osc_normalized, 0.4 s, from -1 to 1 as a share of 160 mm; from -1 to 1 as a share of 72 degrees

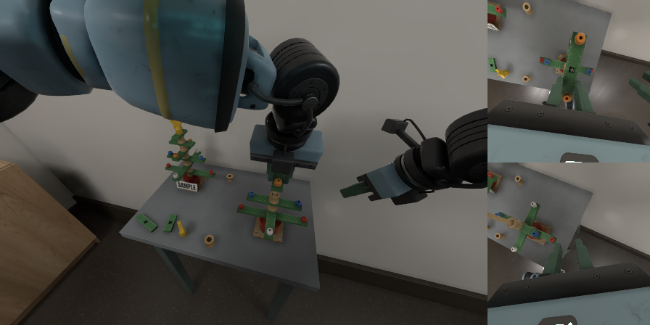R 464 -254 1015, 46 20 -87, 39 -92 0, 26. L 470 -78 1054, 26 -7 -96, -25 -97 0, 23. Base. Head 0 38. Camera 209 0 1298, 79 0 -62, 0 -100 0

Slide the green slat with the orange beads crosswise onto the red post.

[0.000, 0.000, 0.000, 0.000, 0.000, 0.000, 0.52, 0.001, 0.003, -0.100, 0.000, 0.000, 0.000, 0.99, 0.000, 0.000, 0.000, 0.000, 0.000]
